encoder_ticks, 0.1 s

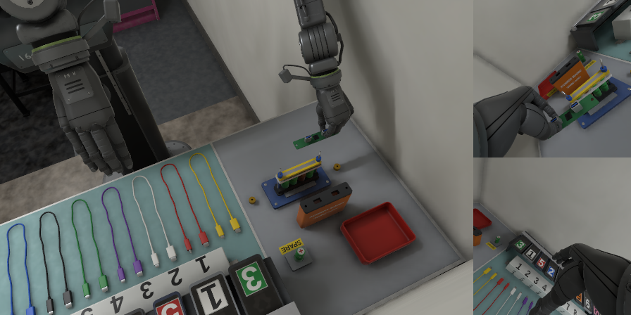R joints 137 5 -113 101 -84 67 -87, 467 75 380, 0 0 -100, 100 0 0, 81, tips 13 -10 103, 18 89 104, 3 90 105, -11 90 102, -24 88 86. L joints 55 93 -78 105 68 -32 27, 450 480 125, 0 0 -100, -100 -4 0, 0, tips 13 -30 104, 14 -46 106, 5 -37 54, -8 -34 49, -18 -34 45. Torso joints 783. Base. Camera 805 147 774, -50 16 -85, 39 92 -6
3605,2104,763,3198,1093,2806,1057,81,13,-10,103,18,89,104,3,90,105,-11,90,102,-24,88,86,2673,3105,1158,3240,2823,1679,2355,0,13,-30,104,14,-46,106,5,-37,54,-8,-34,49,-18,-34,45,783,0,0,2048

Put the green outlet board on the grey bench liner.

3605,2105,763,3198,1093,2806,1056,81,13,-10,103,18,89,104,3,90,105,-11,90,102,-24,88,86,2611,3096,1101,3160,2829,1813,2329,0,14,-38,102,15,-37,102,5,-37,54,-8,-34,49,-17,-34,45,783,0,0,2048
